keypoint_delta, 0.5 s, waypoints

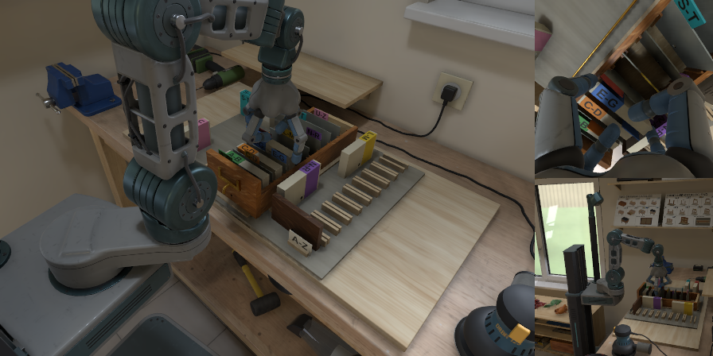R 20 478 681, -2 100 2, 73 3 -69, 119, tips 0 -68 159, 21 0 124, 0 70 159, -21 0 124. Base. Camera 604, 1 65 76, 100 -2 0

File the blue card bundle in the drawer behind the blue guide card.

R496515504516504484494495505t500514500i500500501m500480500r500500501 B500500500
